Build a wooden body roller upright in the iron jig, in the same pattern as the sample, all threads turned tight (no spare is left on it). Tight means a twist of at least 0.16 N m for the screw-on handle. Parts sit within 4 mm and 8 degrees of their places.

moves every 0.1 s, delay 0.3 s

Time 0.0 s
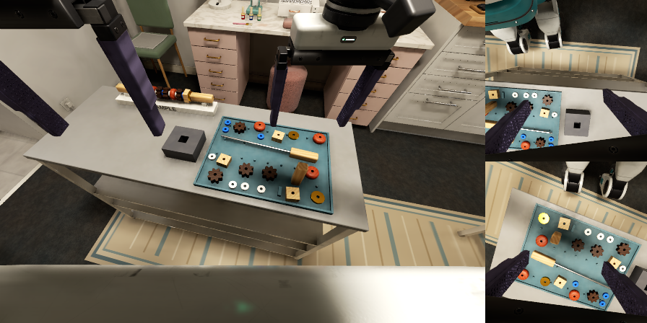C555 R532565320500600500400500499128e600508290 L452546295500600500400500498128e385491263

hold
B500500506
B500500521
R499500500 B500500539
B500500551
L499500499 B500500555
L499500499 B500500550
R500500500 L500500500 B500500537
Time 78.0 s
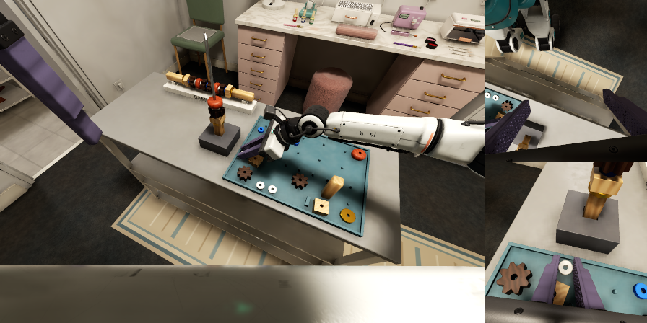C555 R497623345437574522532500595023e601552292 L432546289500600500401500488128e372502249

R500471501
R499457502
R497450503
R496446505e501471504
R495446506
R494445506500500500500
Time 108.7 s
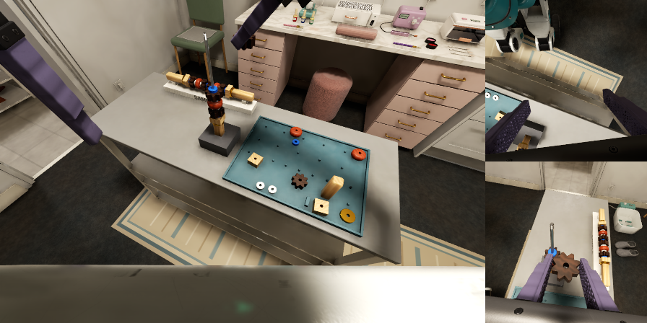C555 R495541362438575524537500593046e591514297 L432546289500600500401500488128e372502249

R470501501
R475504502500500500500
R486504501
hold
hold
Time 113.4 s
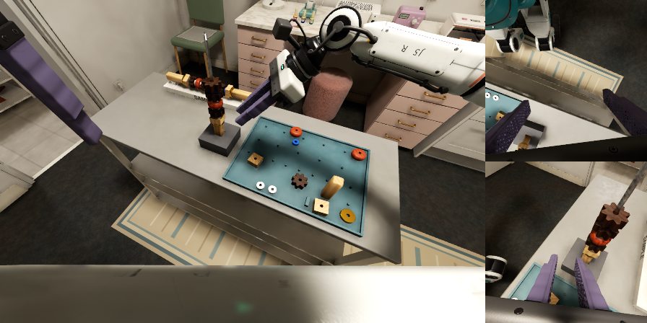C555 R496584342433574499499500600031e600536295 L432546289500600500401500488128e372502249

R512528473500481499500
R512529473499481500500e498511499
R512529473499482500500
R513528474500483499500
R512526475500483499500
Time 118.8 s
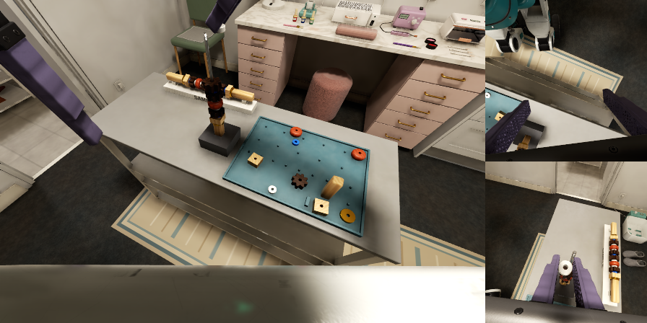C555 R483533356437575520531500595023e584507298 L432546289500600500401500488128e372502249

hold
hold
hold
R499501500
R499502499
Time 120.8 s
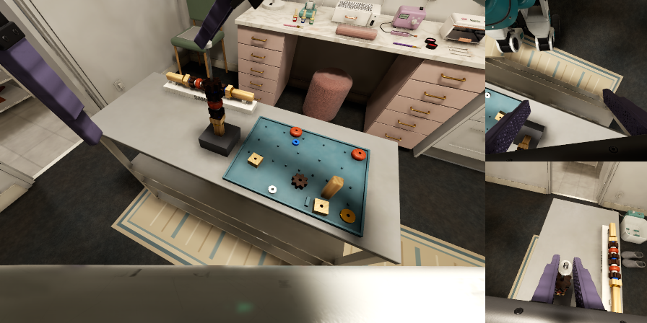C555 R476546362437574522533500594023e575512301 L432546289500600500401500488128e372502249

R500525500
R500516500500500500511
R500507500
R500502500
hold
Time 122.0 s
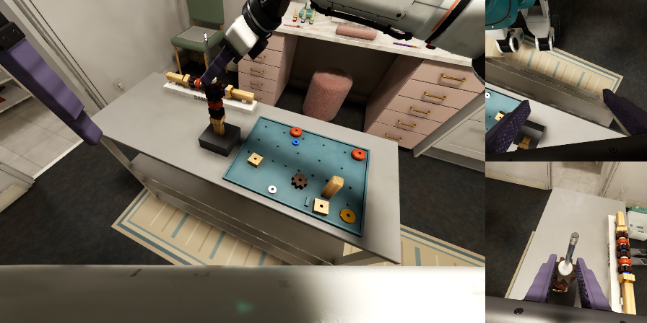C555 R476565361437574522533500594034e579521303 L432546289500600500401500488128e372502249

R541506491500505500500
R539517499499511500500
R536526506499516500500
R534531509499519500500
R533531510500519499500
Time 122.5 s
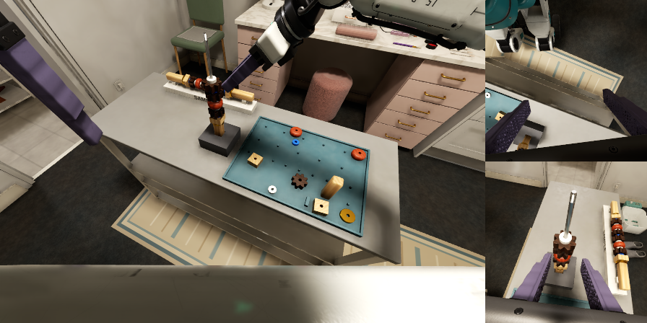C555 R492566358438574527539499592052e594521297 L432546289500600500401500488128e372502249

R533531510500519499500e514499490
R533531509500519500500
R534530509500520500500
R534531509499520500500
R534531509500519500500
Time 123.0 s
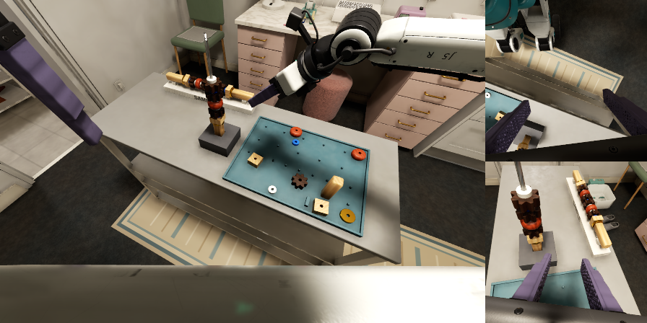C555 R511583363451574546568500573052e605522291 L432546289500600500401500488128e372502249

R535532508500519500500
R535531508500520500500
R535530508500520500500
R534530508500519500500e501515499
R533529508500518499500
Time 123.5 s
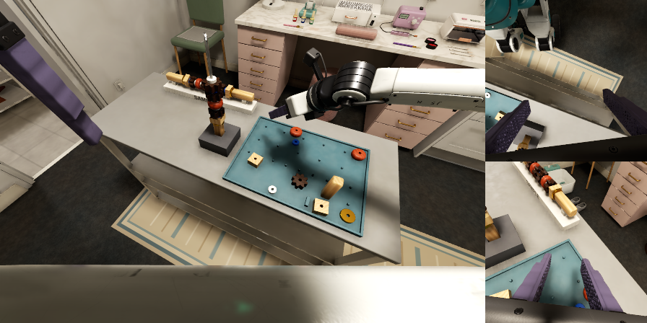C555 R529600368470574560590500544052e610529288 L432546289500600500401500488128e372502249

R527524506500515499500
R519518504500512500500
R510509502
R503502500500502500500
hold
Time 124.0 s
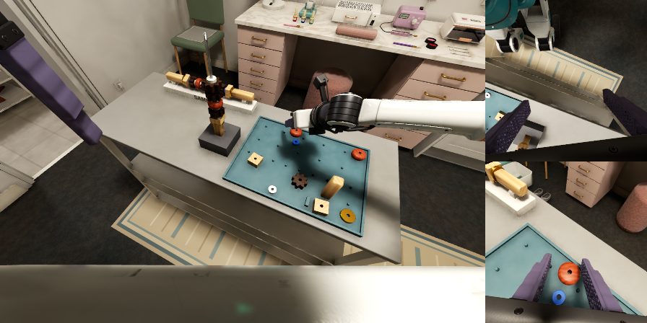C555 R546614372491574566599500514052e611538287 L432546289500600500401500488128e372502249

R500500500
R500501500
R500504500
R500508501
R500511501
R500512500
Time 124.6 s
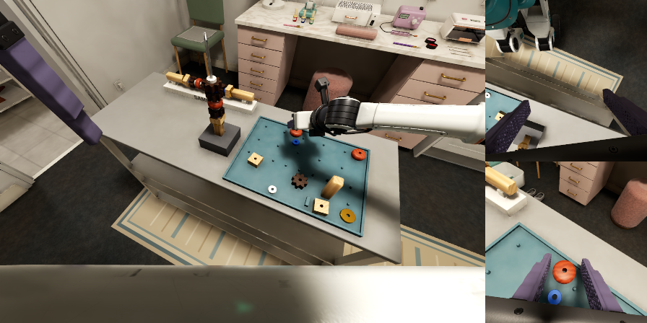C555 R548616372493574567600500510052e610540287 L432546289500600500401500488128e372502249

R500513500
R500512500
R500507500
hold
hold
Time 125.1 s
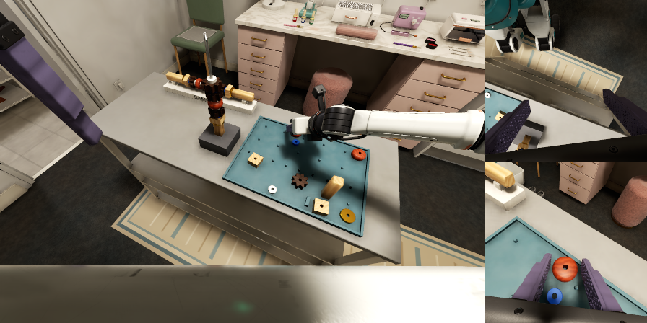C555 R548621373493574567600500510052e609543288 L432546289500600500401500488128e372502249

R500500500500500500460
R500500500500500500460
R500500500500500500460
R500500500500500500460
R500500500500500500490
R500500500500500500490
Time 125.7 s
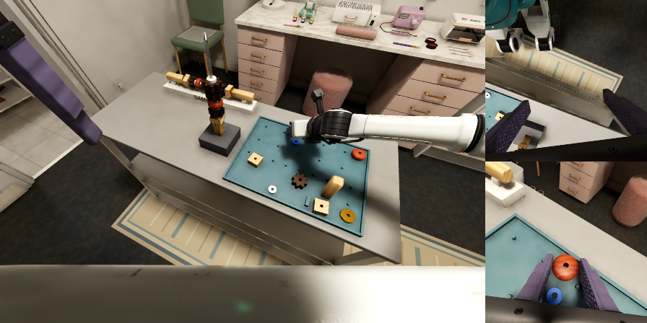C555 R548623373493574567600500510042e609544288 L432546289500600500401500488128e372502249

R500500500500500500490
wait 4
R500487500e502490500
R499473500500499500500e503482500
R491461499500495500500
R483456497500490500500 L500500500
R475455496500486500500
R470455495500484500500e500474500 Le500500499
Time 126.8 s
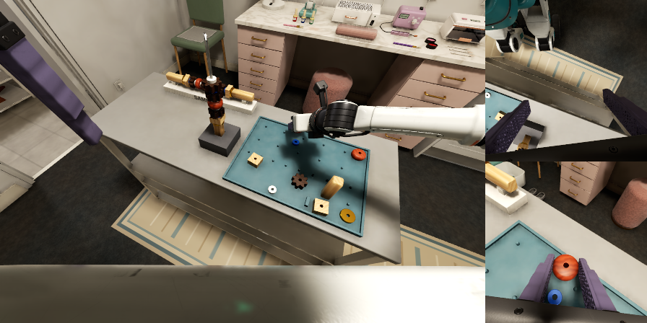C555 R547616372492574567599500511042e610541288 L432546289500600500401500488128e372502249

R469456495499483500500
R468456495499482500500
R469456495500482500500
R469456494500482500500
R469456494500482500500
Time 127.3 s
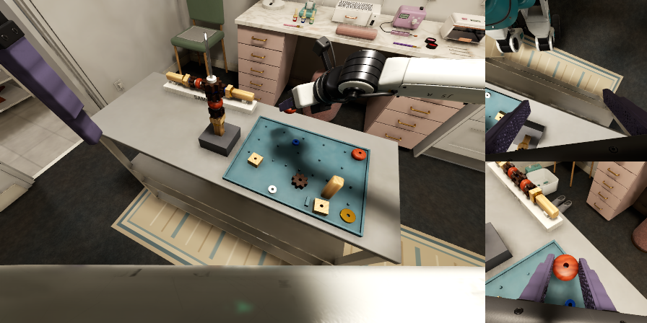C555 R533591370474574562592500538042e611527287 L432546289500600500401500488128e372502249

R469455494500483500500
R470456494500483500500e487483506
R470456493500482500500
R470456493500482501500
R470456493500482501500
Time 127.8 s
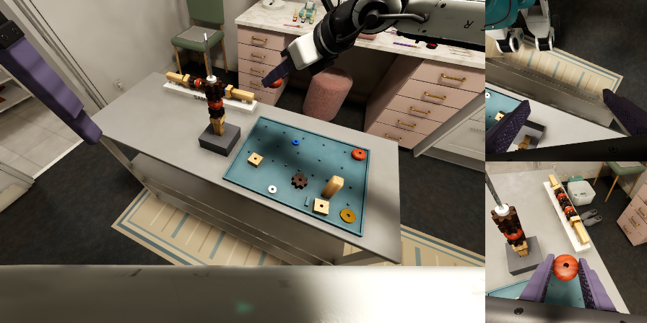C555 R516567366456575550575500566042e607518288 L432546289500600500401500488128e372502249

R470456493500482500500
R469458493500483500500
R467465495501485500500
R465474497501488500500
R465485499500492500500
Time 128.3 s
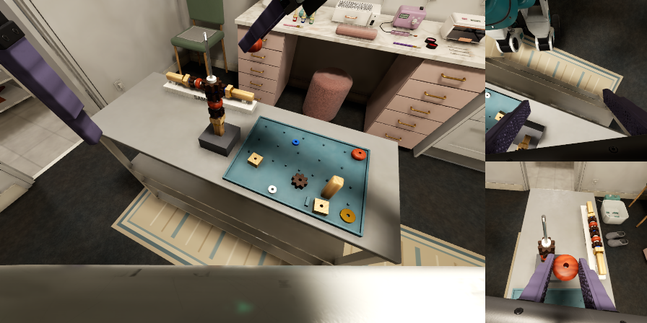C555 R499543362442575532548500587042e597512293 L432546289500600500401500488128e372502249

R466495501500496500500
R470502503
R476506503501500501500
R487505502
hold
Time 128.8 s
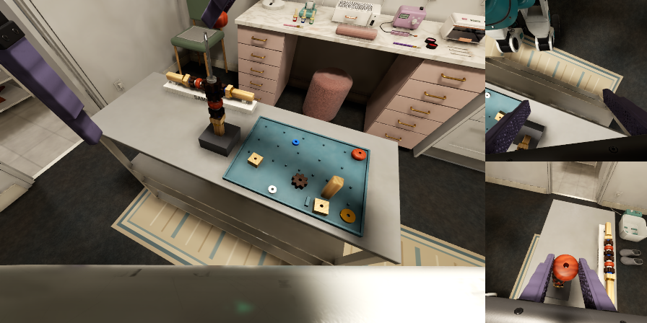C555 R481533361437575522533500594042e579507299 L432546289500600500401500488128e372502249

hold
hold
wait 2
R500501500
R499502500
R499504500
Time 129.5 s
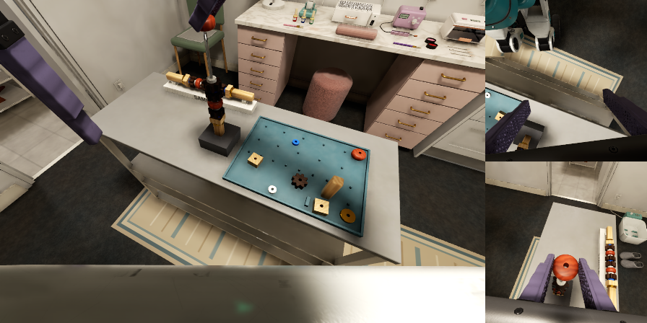C555 R476535361437574522533500594042e574508300 L432546289500600500401500488128e372502249

R499505500
R499505501
R499505501
R499504500
R500502500
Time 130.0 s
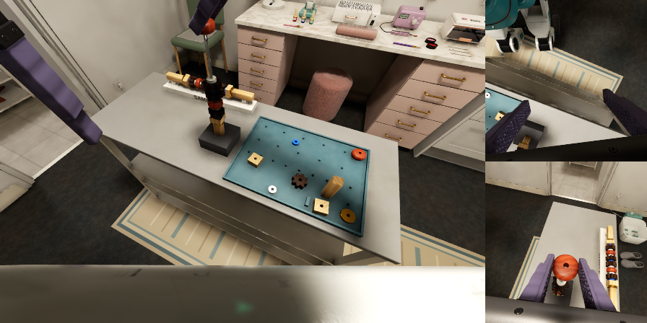C555 R476537361437574522533500594042e574509301 L432546289500600500401500488128e372502249

hold
R500500500
hold
R500502500
R500511500
R500523500
R500533500
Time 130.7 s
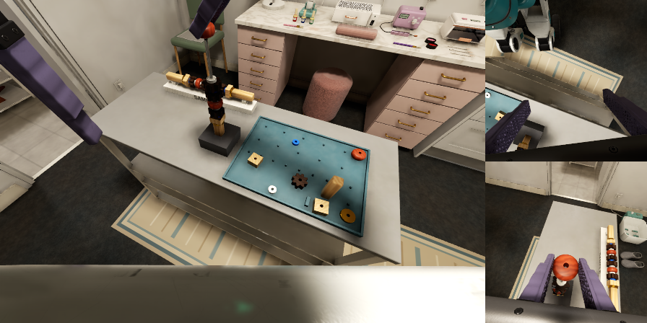C555 R476538361437574522533500594042e574510301 L432546289500600500401500488128e372502249

R501539500e509515502
R500537500
R500531500
R500523500
R500514500500500500511
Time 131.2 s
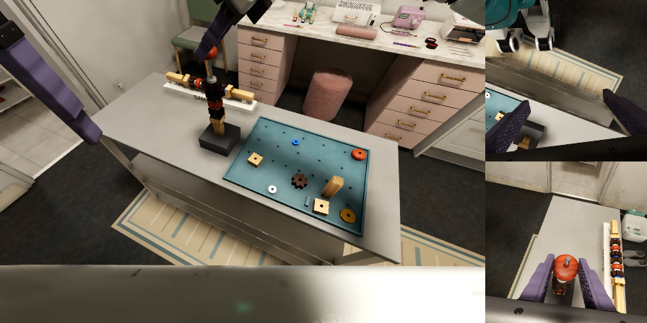C555 R476551361437574522533500594042e577515302 L432546289500600500401500488128e372502249

hold
R500501500
hold
hold
hold
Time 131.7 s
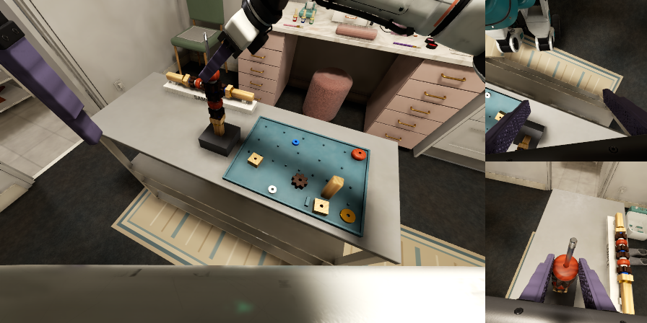C555 R476562361437574522533500594046e579520303 L432546289500600500401500488128e372502249

R513499495
R526498490500499500480
R535499486500498500500
R535504482500495500500
R528515478499489500500
R520525475499484500500
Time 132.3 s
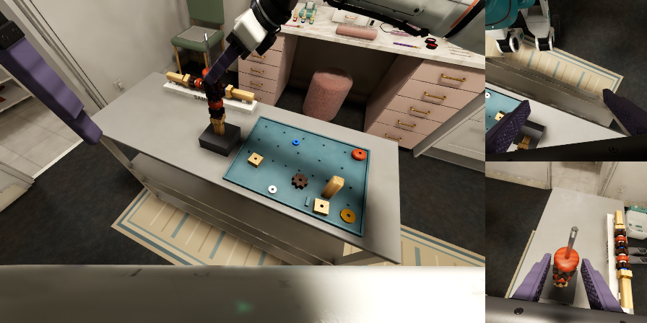C555 R481562360437574522533500594053e585520301 L432546289500600500401500488128e372502249

R514529474499482500500
R513529474500481499500
R514529474500481499500
R514529474499481500500
R515529474499481500500
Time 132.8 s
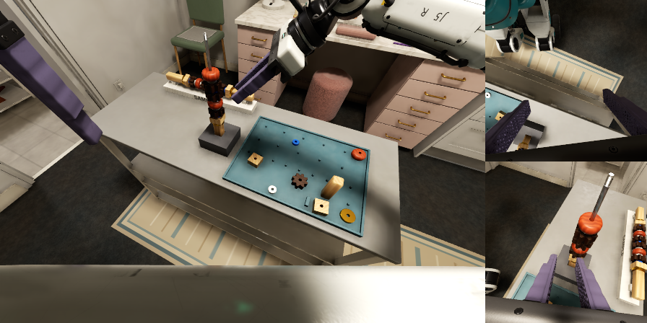C555 R495571348433574508512500599033e599529296 L432546289500600500401500488128e372502249

R515529475500481500500e503515497
R515529475500482500500e503512497
R515529475500482500500
R515529475500481500500
R516528475500481499500
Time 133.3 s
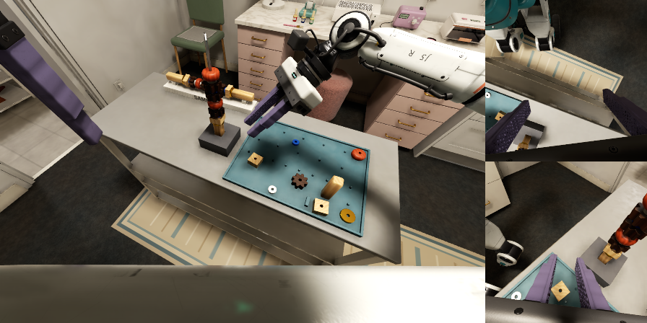C555 R503587334435574485477500597033e602539293 L432546289500600500401500488128e372502249

R516529474499481499500
R516529475499482500500
R516528476500482500500
R516527477500482499500
R513523481500486499500
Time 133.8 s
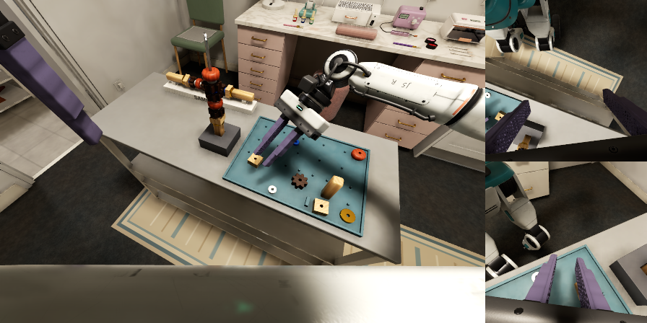C555 R512602320444574463445500583033e602546292 L432546289500600500401500488128e372502249

R509516487500490500500
R505508493500494500500
hold
hold
hold
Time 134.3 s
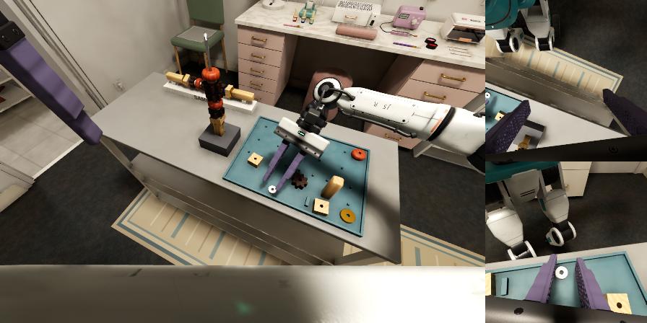C555 R519615310456574449424500565033e601552292 L432546289500600500401500488128e372502249

R500504500
R500508500
R500512500
R500513500
R500513500
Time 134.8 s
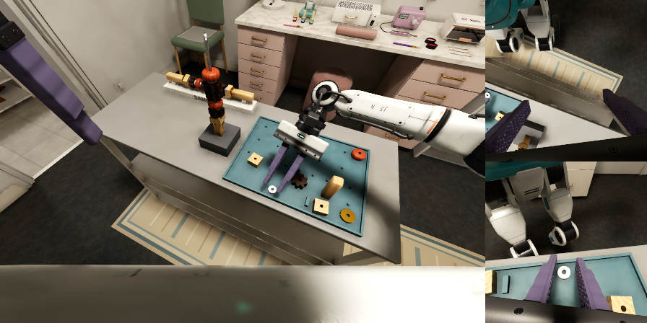C555 R520617309458574448422500563033e601552292 L432546289500600500401500488128e372502249

R499512500
R500508500
R500503500
hold
R500500500500500500467
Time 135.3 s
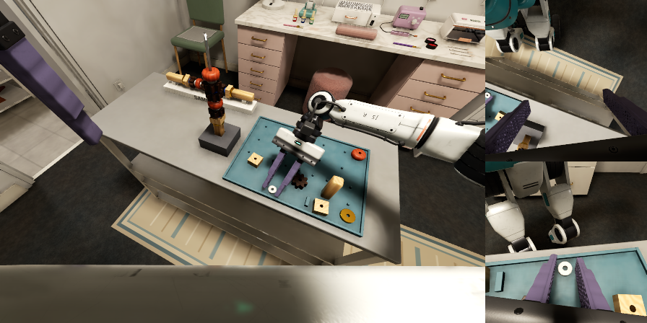C555 R520623309458574448422500563033e599556292 L432546289500600500401500488128e372502249

hold
hold
hold
hold
hold
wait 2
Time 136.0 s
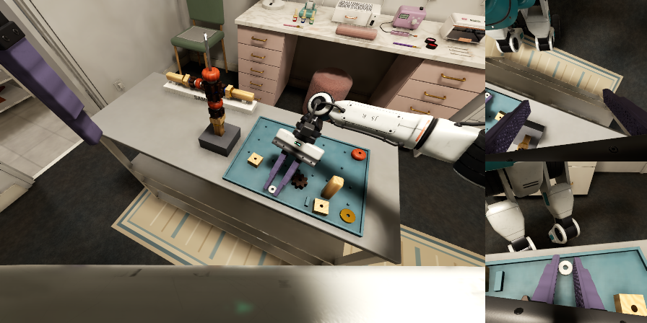C555 R520624309458574448422500563023e599556292 L432546289500600500401500488128e372502249

R500486500
R499472502500501500500e506485501
R494461508500506500500e507479502
R489455513500511500500
R485454518500515500500
R484456521500517500500
R483456523499518501500
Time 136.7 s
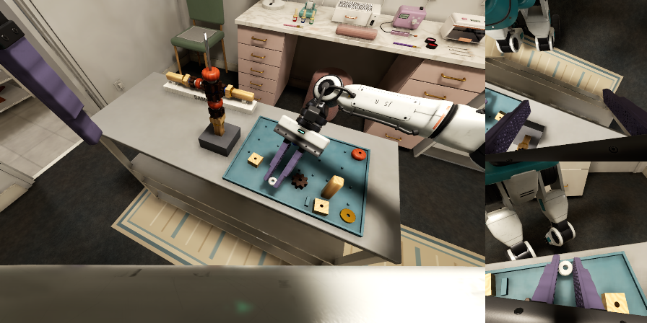C555 R517608312453575452428500570023e602548292 L432546289500600500401500488128e372502249

R482456523500519501500
R482457523500519500500
R483457523500518500500
R483457523500518501500
R484457524500519501500e497476502
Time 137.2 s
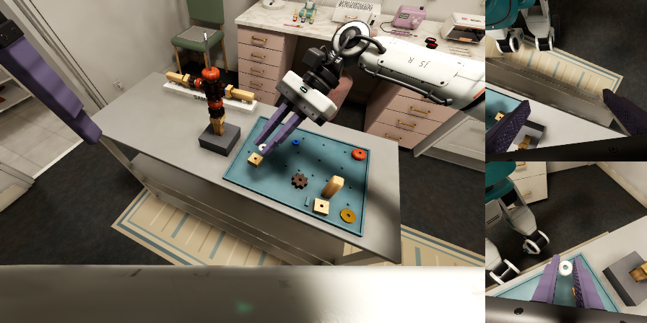C555 R509586323441575468453500588023e603540293 L432546289500600500401500488128e372502249

R484457523500519500500e494473503
R484457523500519500500e492473503
R484457524501518500500
R485456524501518500500
R485457523500519501500
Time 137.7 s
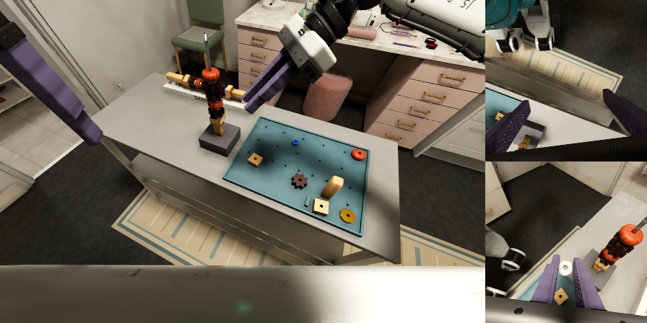C555 R500563335434575490486501599023e601528294 L432546289500600500401500488128e372502249

R485458524500519501500
R482464525500517500500
R478471526501514500500
R475483525501510500500
R474494523501506500500
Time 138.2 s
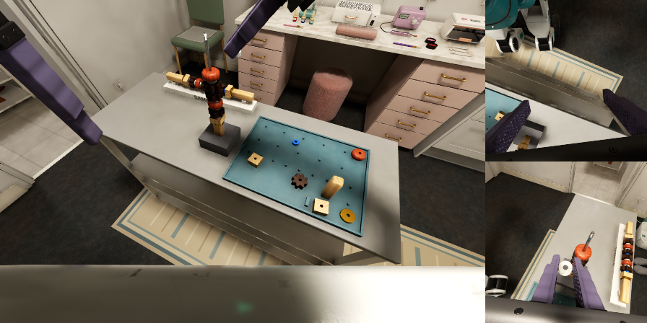C555 R491540348434574513520501598023e594513296 L432546289500600500401500488128e372502249

R476502520
R480506516
R489505509501501501500
hold
hold
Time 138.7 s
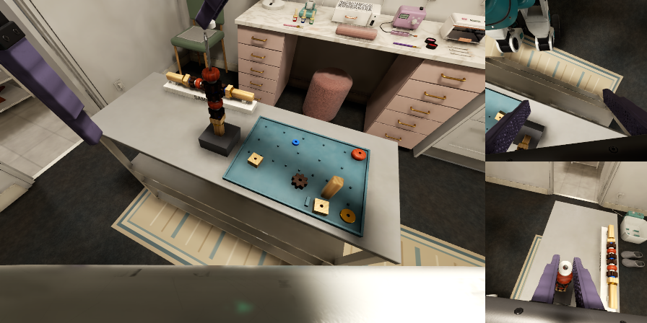C555 R478534360437575521532500595023e577507299 L432546289500600500401500488128e373502249

hold
hold
R500501500
R499502500
R499504500
R499505500
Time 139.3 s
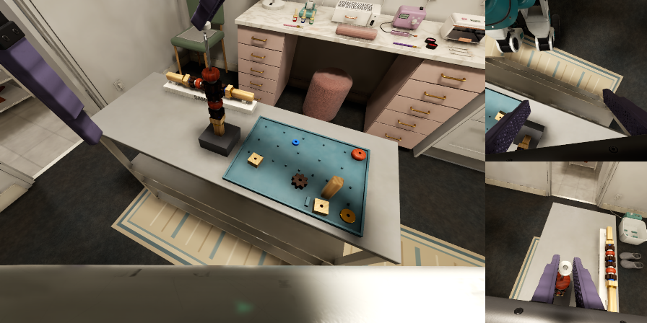C555 R476535361437574522533500594023e574507300 L432546289500600500401500488128e372502249

R499505501
R499505500
R500504500
R500503500
hold
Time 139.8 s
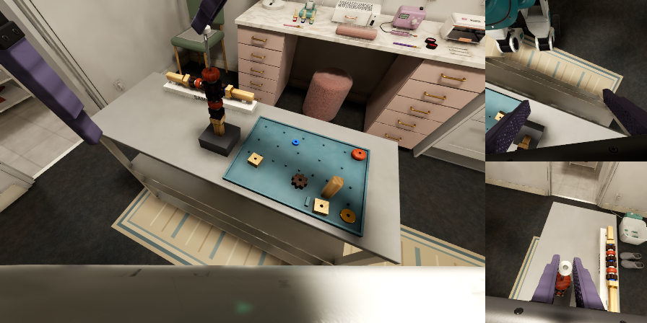C555 R475537362437574522533500594023e574509301 L432546289500600500401500488128e372502249

R500500500
hold
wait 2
R500514500
R500529500
R500538501e508513502
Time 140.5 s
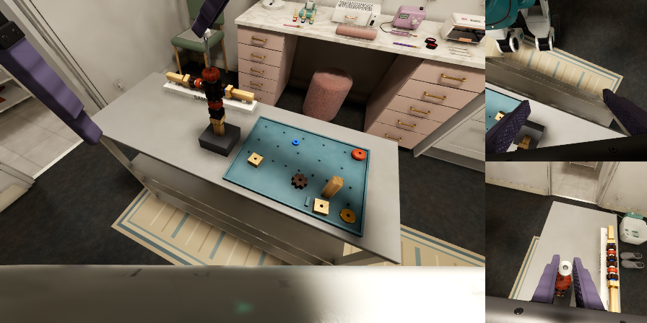C555 R475538361437574522533500594023e574509301 L432546289500600500401500488128e372502249

R500537500e507513502
R500528499
R501518500500500500511
R501509500
hold
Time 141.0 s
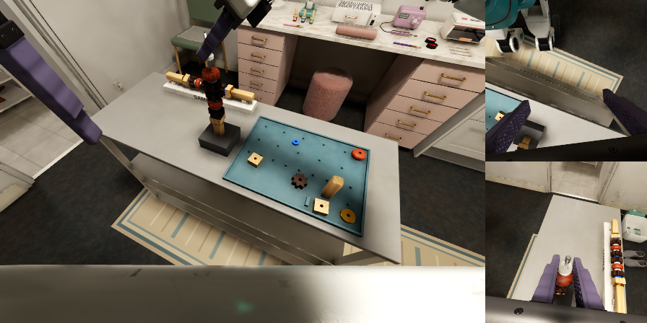C555 R475552361437574522533500594023e577514302 L432546289500600500401500488128e372502249

hold
hold
hold
hold
hold
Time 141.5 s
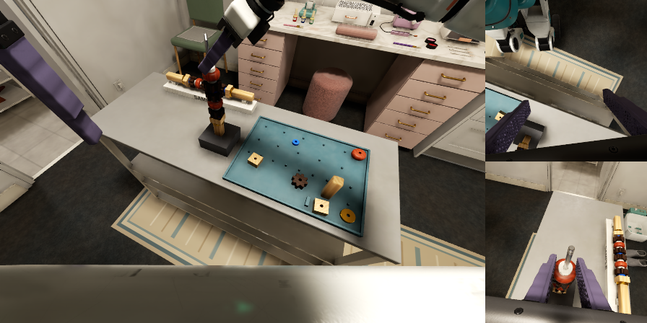C555 R476557361437574522533500594034e578517302 L432546289500600500401500488128e372502249

R511499496
R524498491500500500520
R534499488500499500500
R536503485499497500500
R535516480499492500500
R532528477500486500500
R531534475500483499500
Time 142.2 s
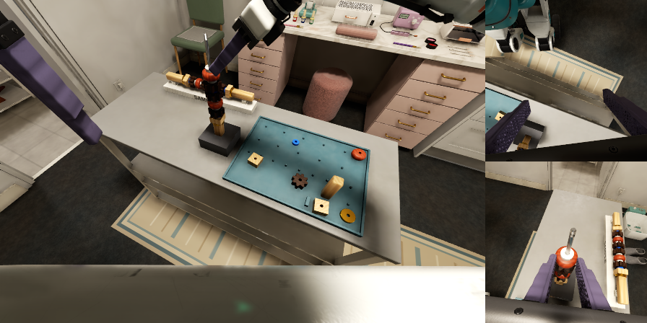C555 R484557358436574522533499595034e587517299 L432546289500600500401500488128e372502249

R530536475499483499500
R529536475499483500500
R529536475499483500500
R530536475500482500500
R530536475500482500500e513517488
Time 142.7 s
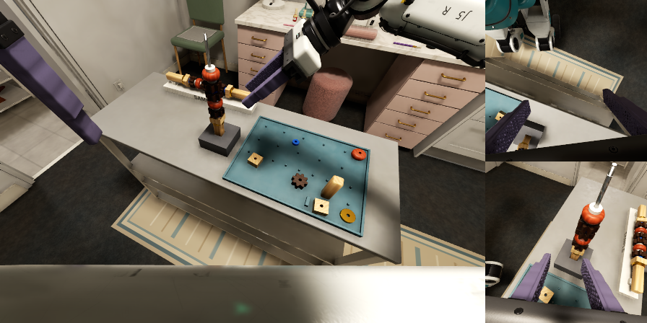C555 R502571346433574507509499600054e604528293 L432546289500600500401500488128e372502249

R530537475499483500500e511514489
R531537475499483499500
R531536475500483499500
R531536475500483500500
R531536476500483500500
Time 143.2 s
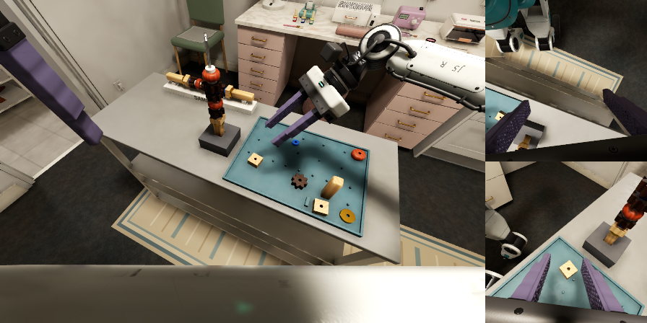C555 R519591333434574485477500597054e612539286 L432546289500600500401500488128e372502249

R529534477500483499500
R524527481500486499500
R517520487500491499500
R509511493500495499500
R503503498
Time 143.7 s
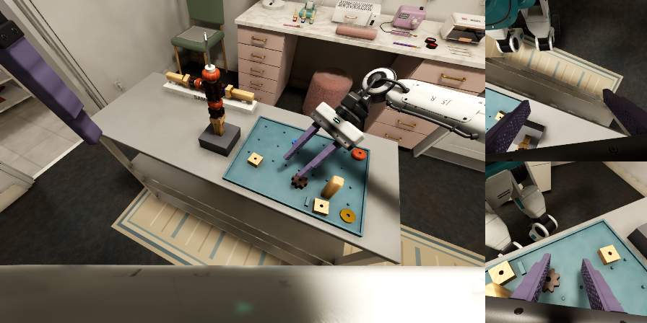C555 R536610320442574465448500585054e615547282 L432546289500600500401500488128e372502249

R500500500500500500500
hold
hold
R500503501
R501507501
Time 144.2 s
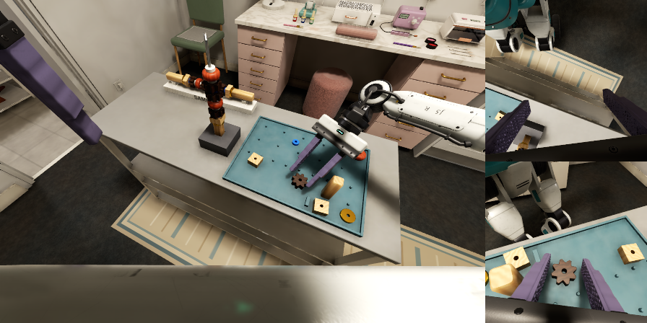C555 R541616316446574460440500580054e615549281 L432546289500600500401500488128e372502249

R501511501
R500513500
R500513500
R500512500
R500508500
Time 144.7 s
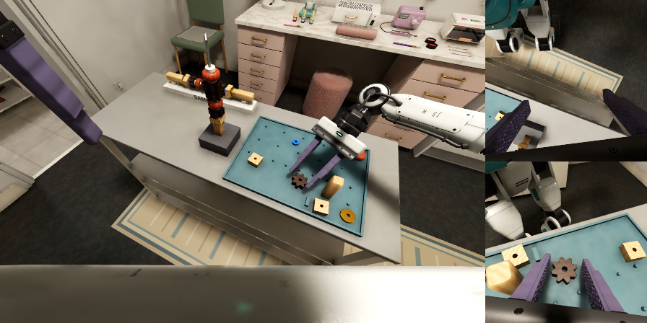C555 R541618317446574460441500580054e615550281 L432546289500600500401500488128e372502249

hold
hold
R500500500500500500460
R500500500500500500460
R500500500500500500460
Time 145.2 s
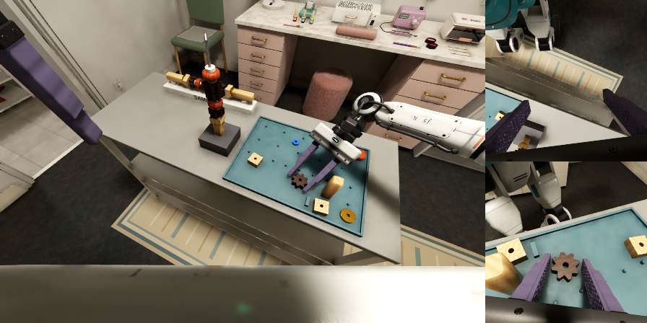C555 R541623317446574460441500580054e614552281 L432546289500600500401500488128e372502249

hold
hold
R500500500500500500490
R500499500500500500490
R500499500500500500490
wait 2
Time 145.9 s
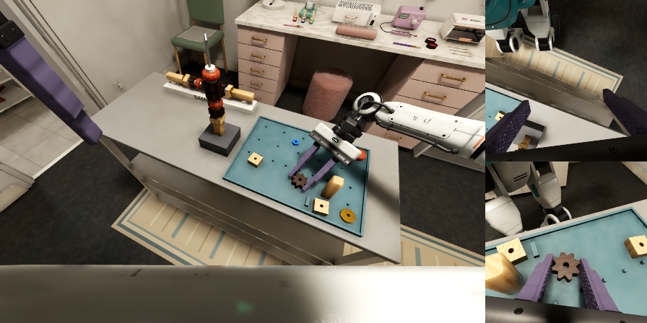C555 R541623317446574460441500580046e614552281 L432546289500600500401500488128e372502249

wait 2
R500487500
R498472501e505485499
R491461506500504500500
R483455512500509500500
R477454517500512500500
R474455519500514500500
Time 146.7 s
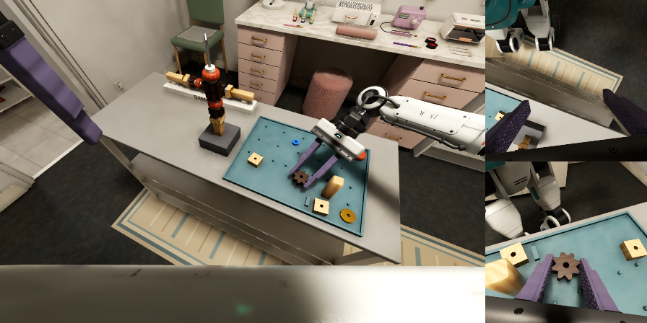C555 R540617317446574461441500581045e615549281 L432546289500600500401500488128e372502249

R472456520499515501500
R472456521500515501500
R472457520500515501500e493481509
R473456520500515500500e492479509
R473456521500515500500e490478509
